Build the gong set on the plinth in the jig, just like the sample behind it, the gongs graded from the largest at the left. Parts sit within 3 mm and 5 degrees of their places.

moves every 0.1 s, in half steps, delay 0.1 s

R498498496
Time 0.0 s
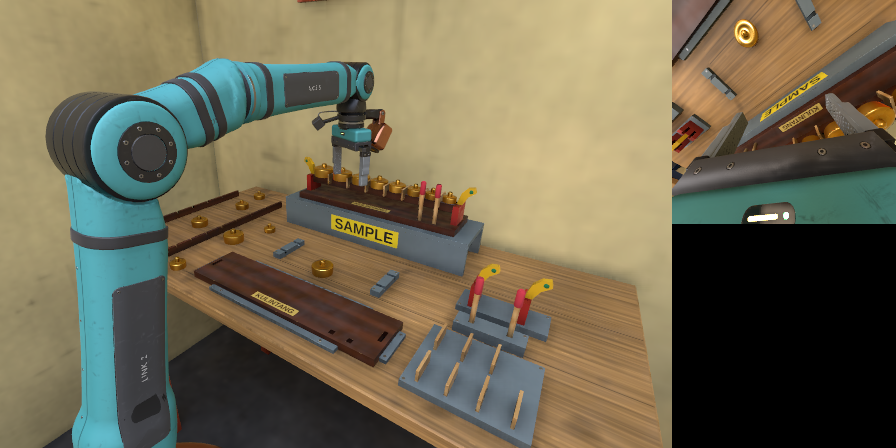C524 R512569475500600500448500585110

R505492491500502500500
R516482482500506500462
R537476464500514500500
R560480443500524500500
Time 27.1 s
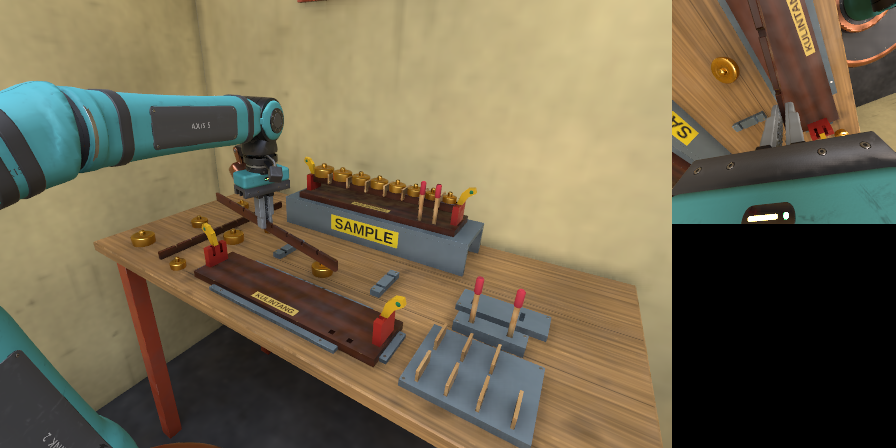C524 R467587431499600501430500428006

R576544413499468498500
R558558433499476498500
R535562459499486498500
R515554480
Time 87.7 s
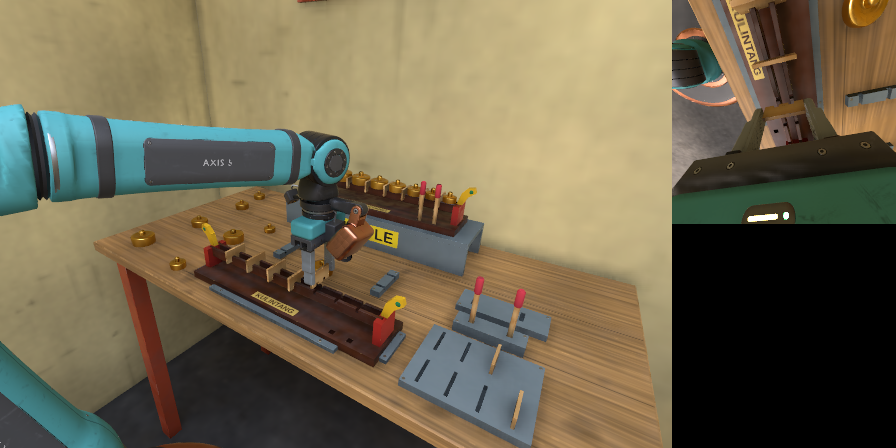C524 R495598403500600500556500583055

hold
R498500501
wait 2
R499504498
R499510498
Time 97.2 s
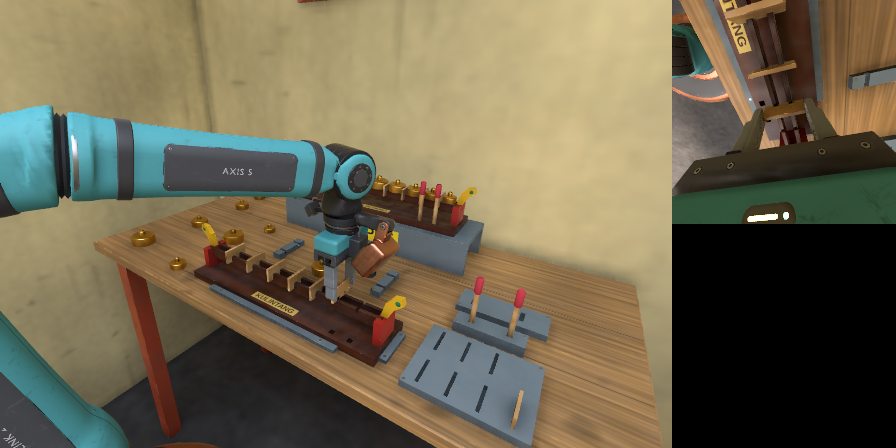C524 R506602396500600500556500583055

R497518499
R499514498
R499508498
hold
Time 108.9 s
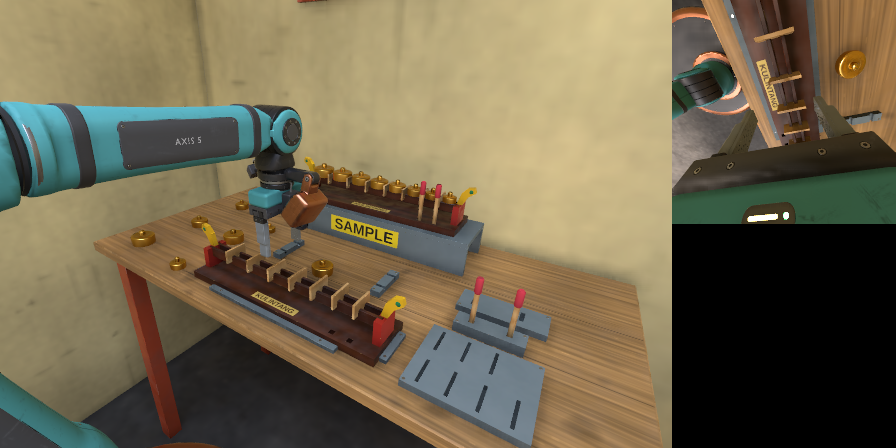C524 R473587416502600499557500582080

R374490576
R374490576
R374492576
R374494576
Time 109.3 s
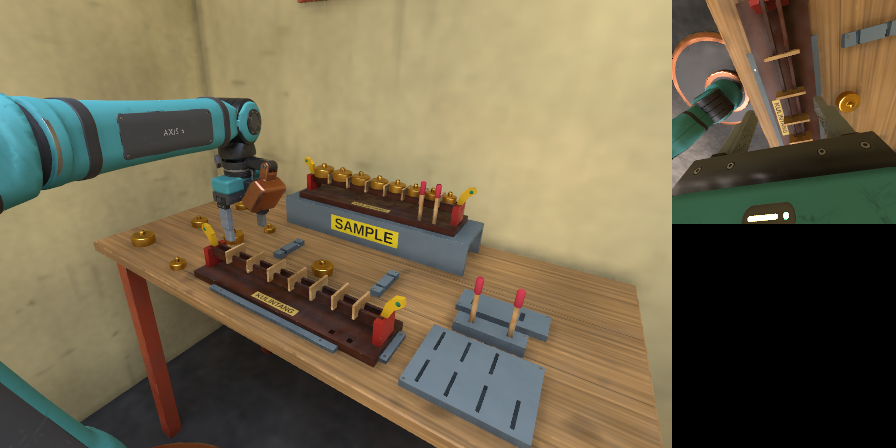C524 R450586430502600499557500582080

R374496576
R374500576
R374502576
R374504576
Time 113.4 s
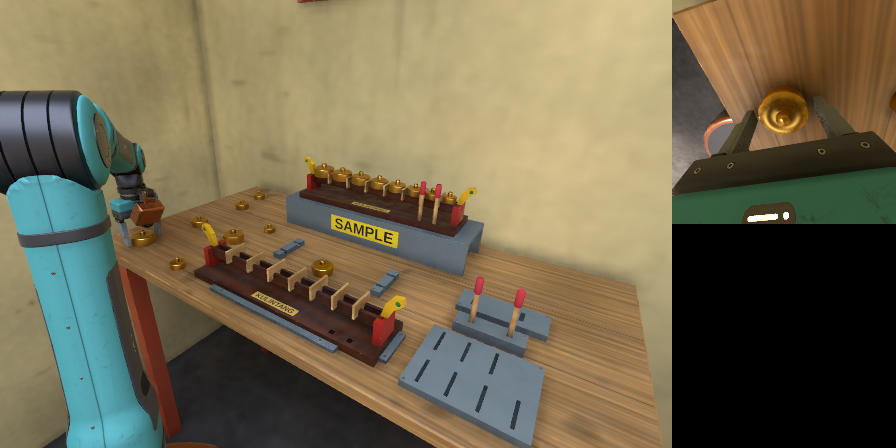C524 R364620483501600500557500582065

R498496496500500500460
R501496497501500502490
R501488497501500502490
R501474497500500500490
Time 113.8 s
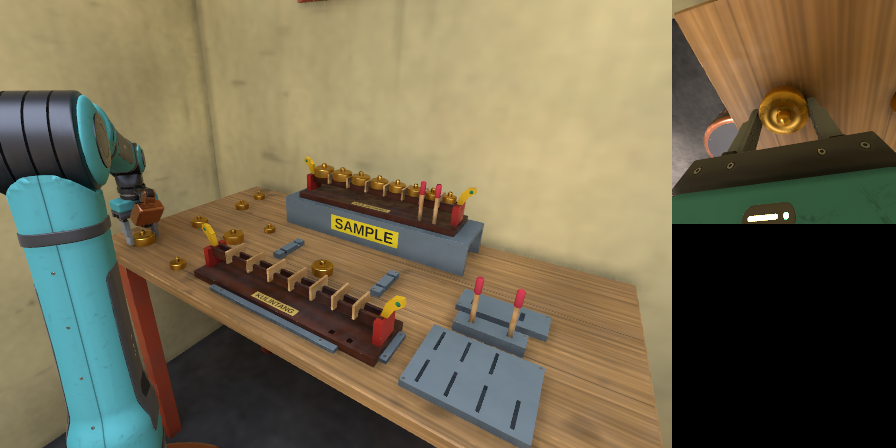C524 R365619483500600500557500582062

R506454493
R520432487
R541418474
R564410461
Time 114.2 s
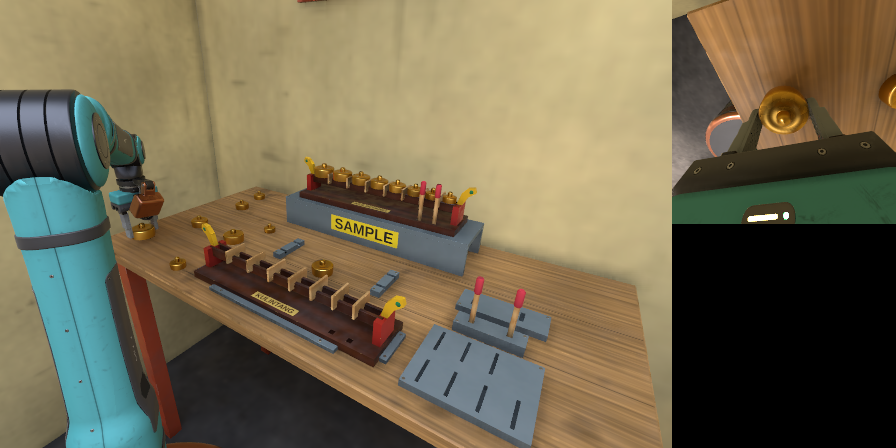C524 R367610481500600500557500582062

R583412451
R595416443
R603422440
R606430439
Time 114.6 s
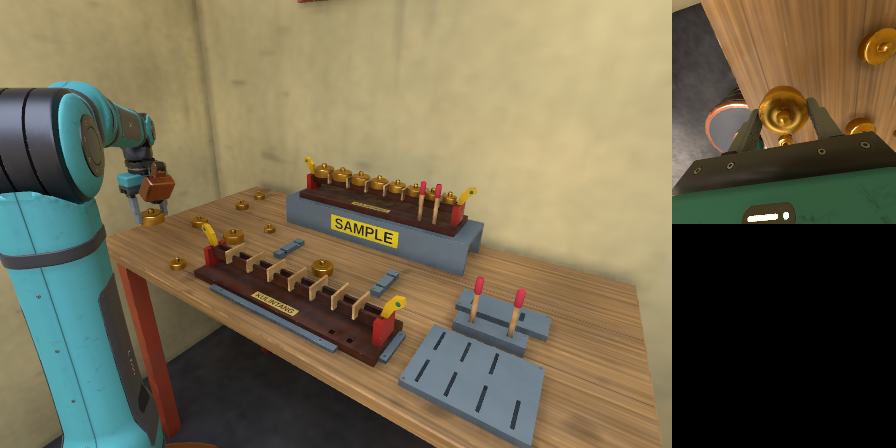C524 R382596473500600500557500582062

R610436437
R613442434
R615450433
R616456430
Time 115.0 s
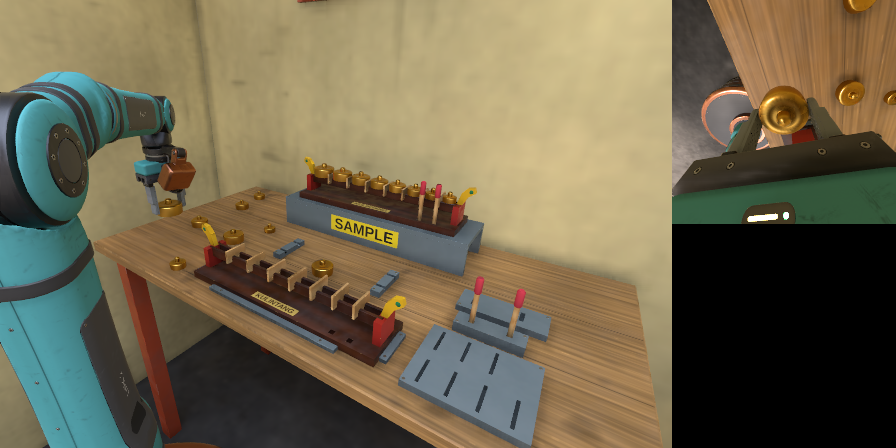C524 R401587463500600500557500582062

R618464431
R619474429
R620492430
R618512431
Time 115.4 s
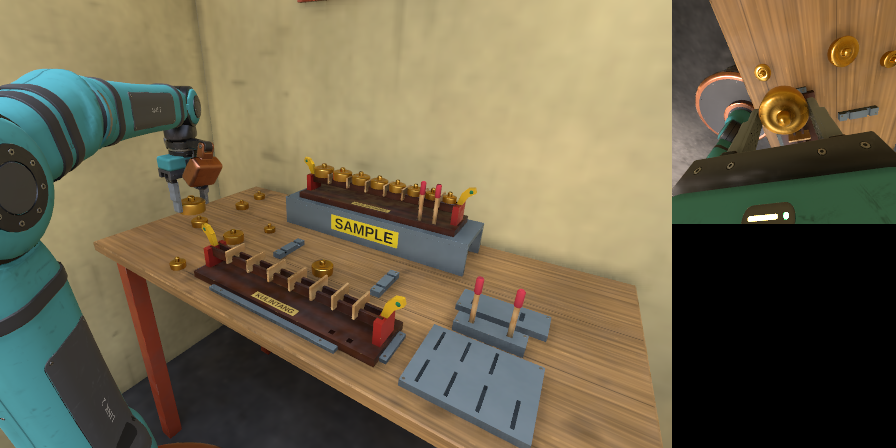C524 R421582452499600500557500582062

R605536439
R581558452
R552570469
R527566482
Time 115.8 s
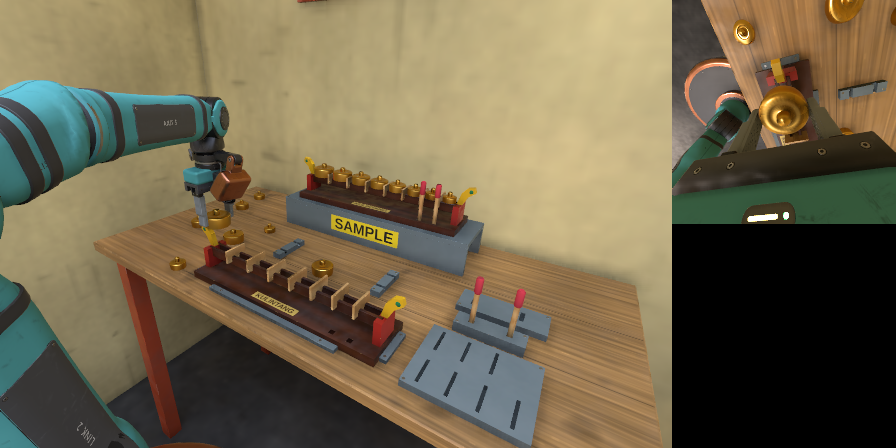C524 R434588444499600500557500582062

R511548491
R503526497
hold
hold
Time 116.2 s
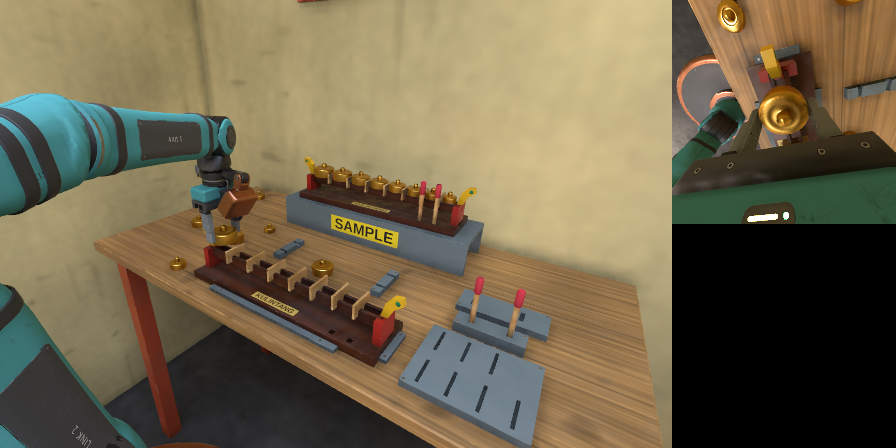C524 R437596443500600500557500582062

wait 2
R499502498
R499506498
R499512498
R499516498
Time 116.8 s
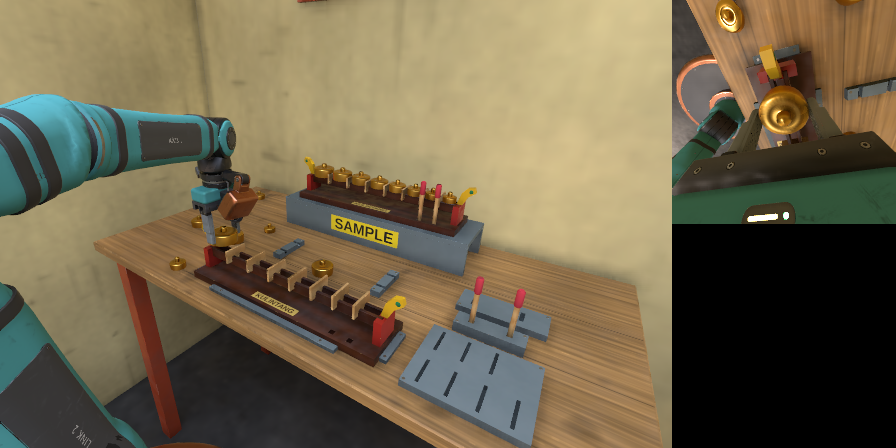C524 R437597443500600500557500582062

R499518498
R499520498
R499518498
R499518498
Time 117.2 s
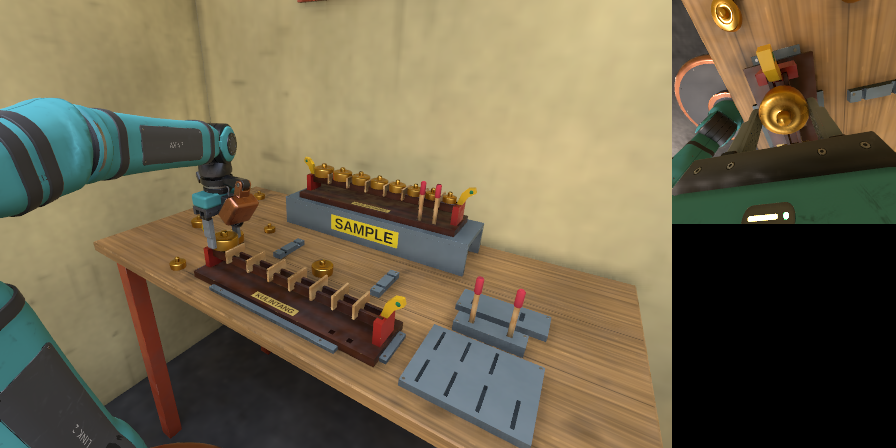C524 R437601443500600499557500582062

hold
hold
R499500498
hold
hold
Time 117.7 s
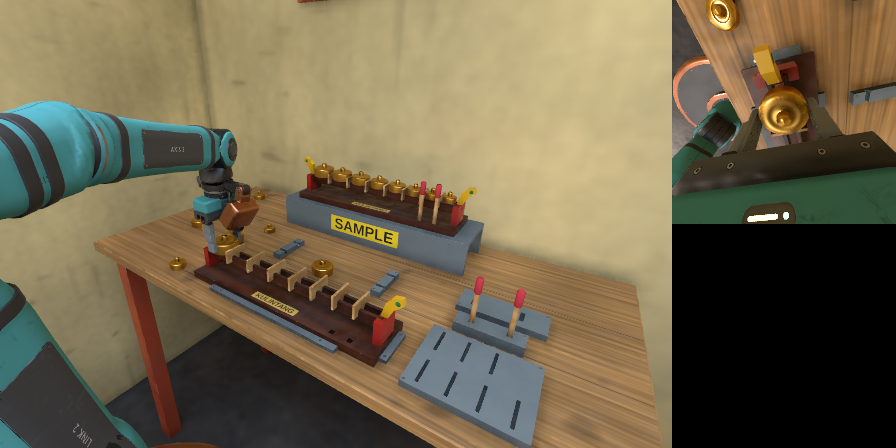C524 R437603443500600500557500582062

R499500498500500500511
hold
hold
hold
R499490498
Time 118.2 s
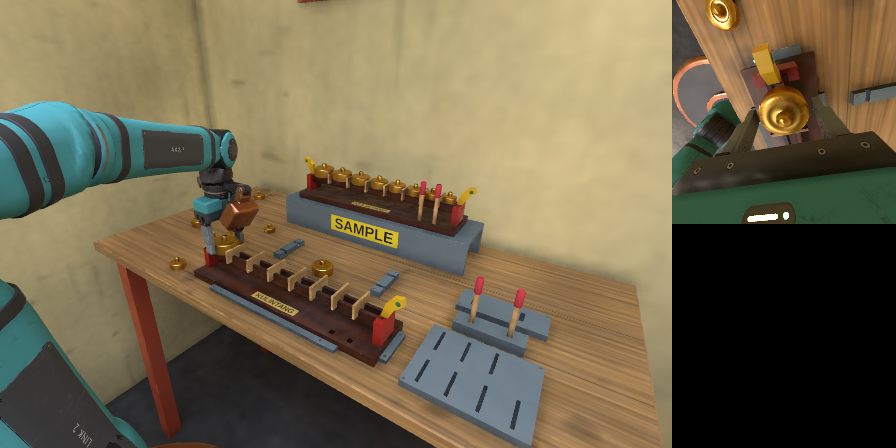C524 R437603443500600499557500582073

R499474498
R497452503
R495430513
R491420539500500500503
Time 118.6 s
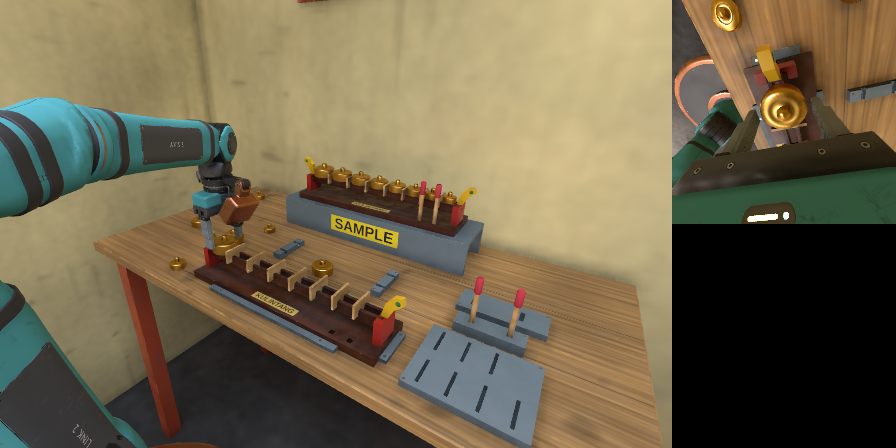C524 R437597443500600500557500582073

R484424574
R480440605
R475462624
R472488632
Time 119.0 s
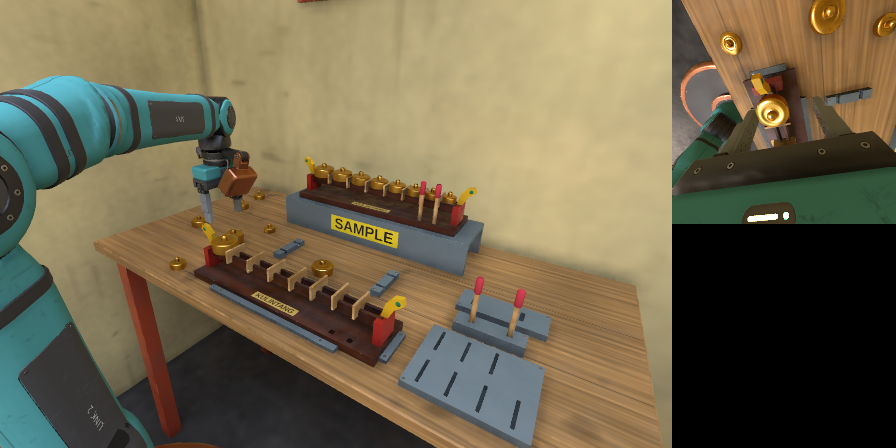C524 R434586458500600499557500582076

R470514633
R473542625
R478568610
R482588584
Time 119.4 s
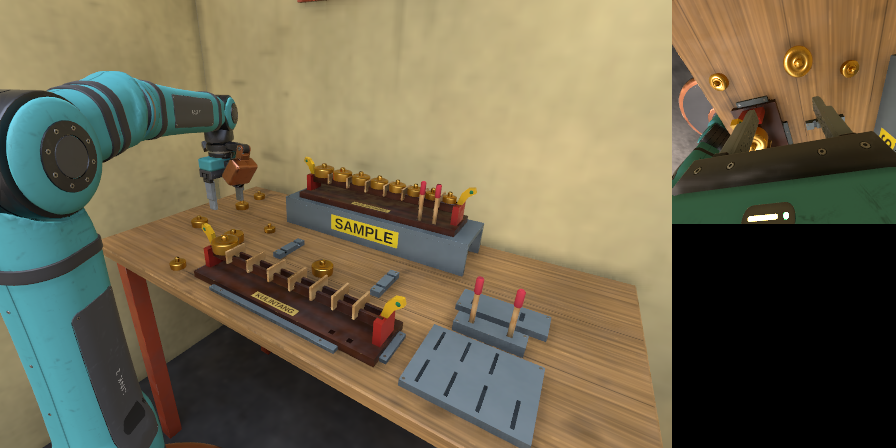C524 R430590477501600499557501582076

R488598558
R494590531
R497574514
R497550503
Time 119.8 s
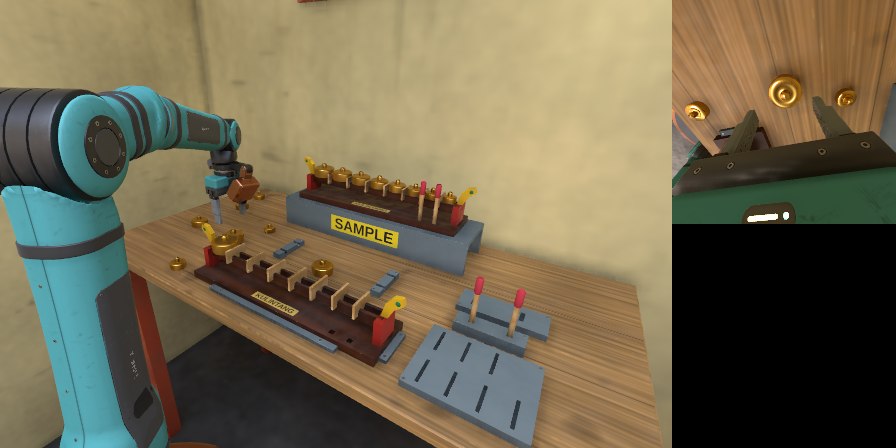C524 R428607487500600499557501582076

hold
R499510498
hold
hold
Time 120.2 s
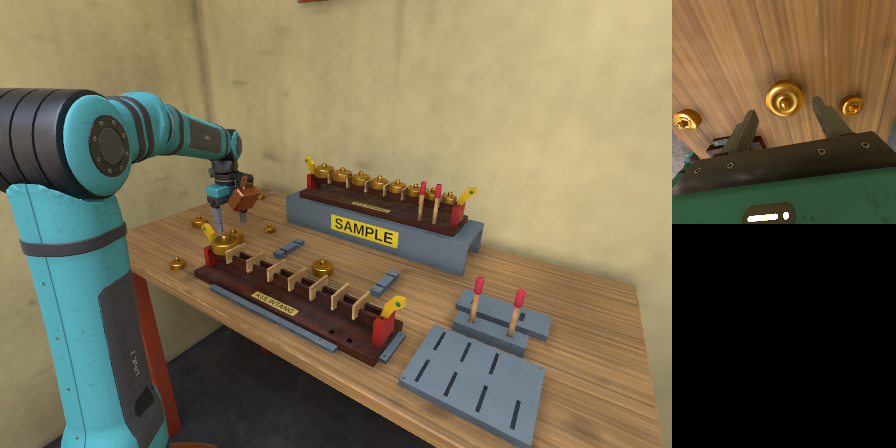C524 R428610488500600499557500582076

hold
R499506498
R501516497
R501532497
R501540497
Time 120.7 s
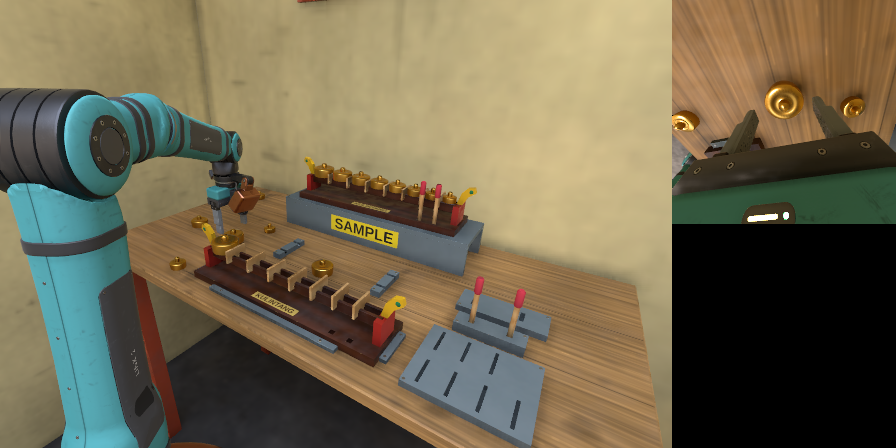C524 R428613488500600499557500582076

R499542498
R499534498
R499520498
hold
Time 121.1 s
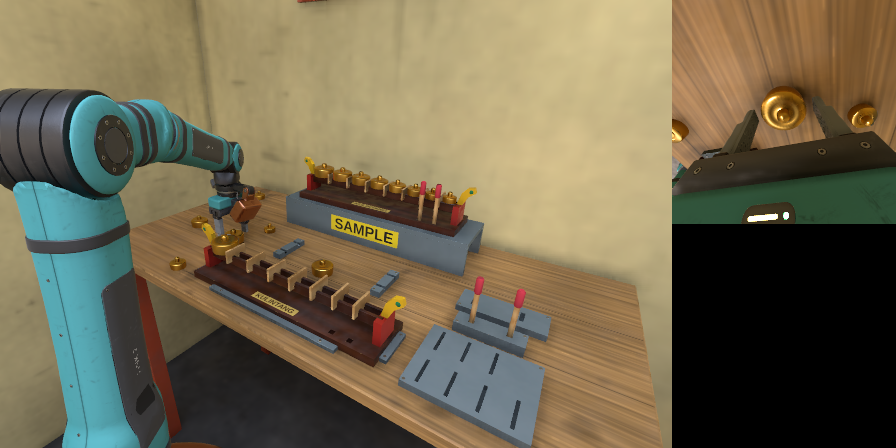C524 R428619488500600499557500582076

hold
hold
R499498498502498499460
R499498498502498499460
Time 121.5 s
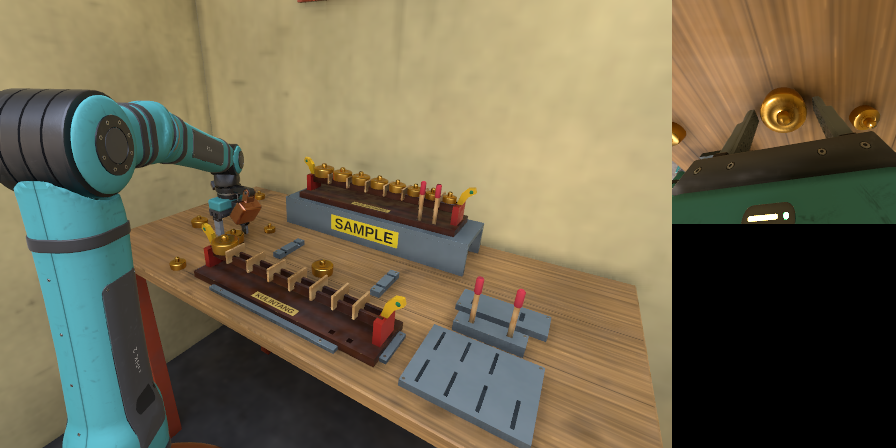C524 R428620488500600500557500582061

R498496496500500500460
R498496496500500500490
R499488498500500500490
R501474497500500500490
R504452494
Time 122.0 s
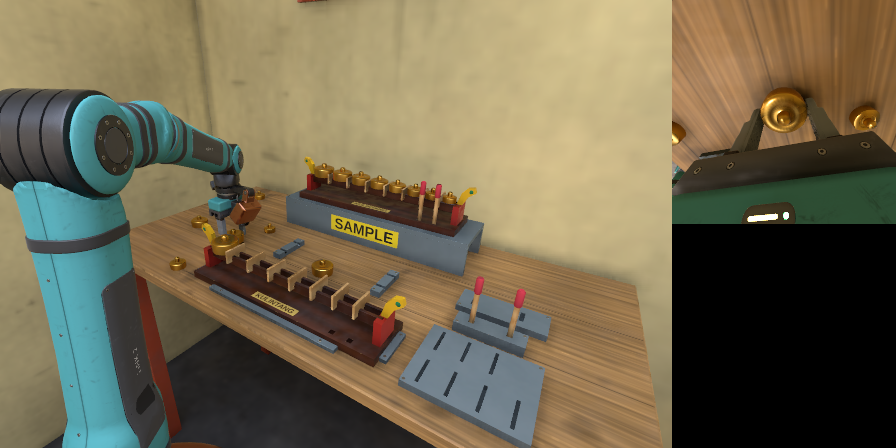C524 R428619488500600500556500583058

R512432486
R527414471
R545406452
R560408433
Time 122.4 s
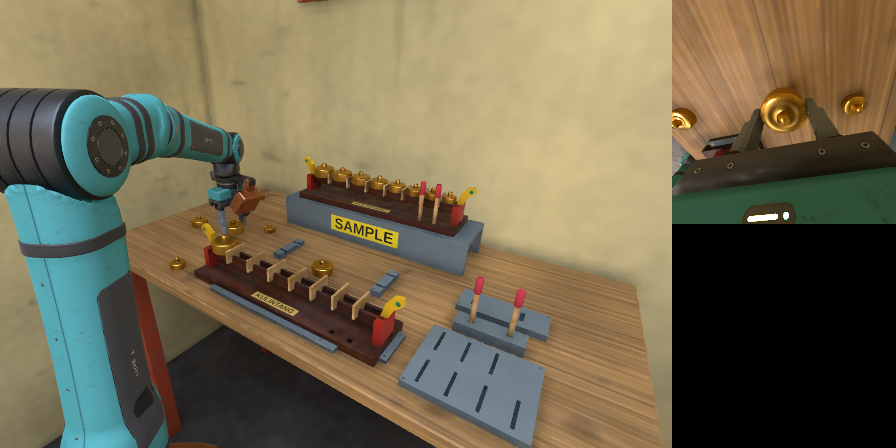C524 R431608485500600500556500583058

R566414417
R567426403
R563438394
R557448384
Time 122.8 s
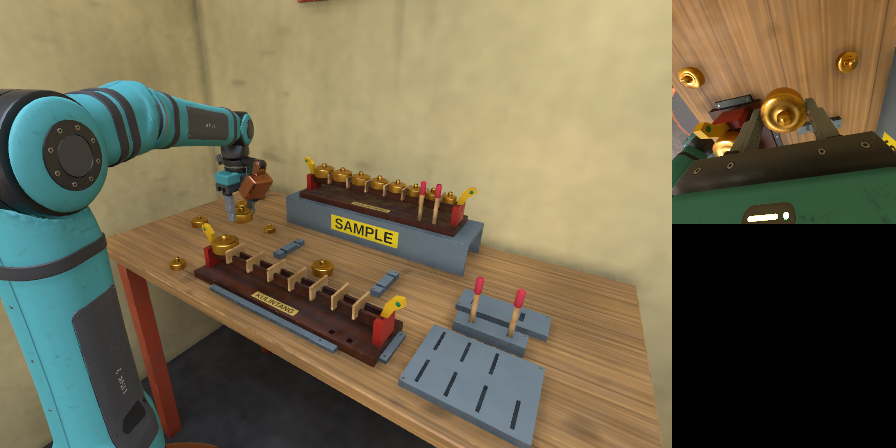C524 R442595472500600500556500583058

R546458375
R537470369
R526484364
R514504372
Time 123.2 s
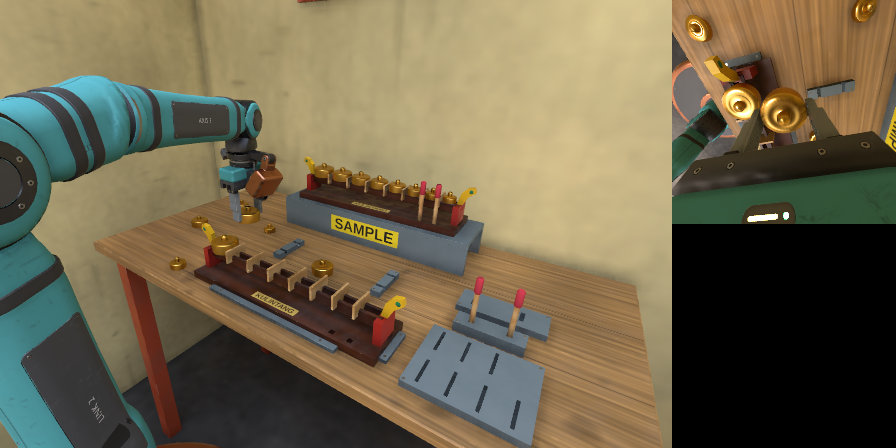C524 R450588452500600500556500583058

R506526388
R501542417
R498548451
R499538477
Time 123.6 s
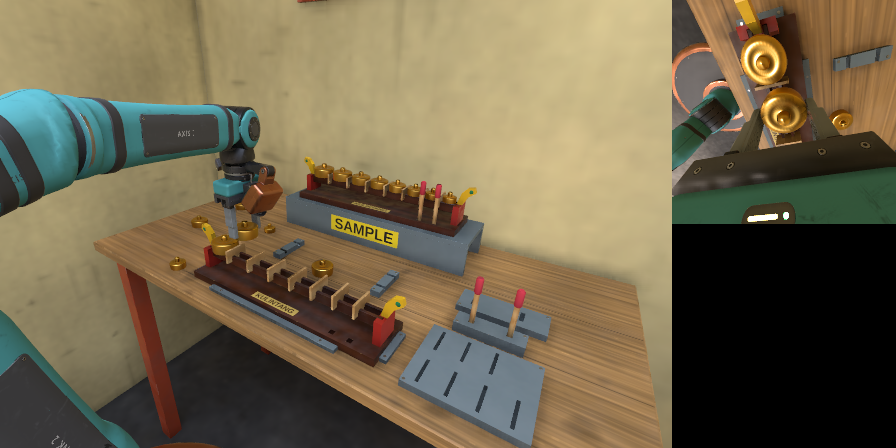C524 R451592436500600500556500583058

R498522490
R498508496
hold
hold
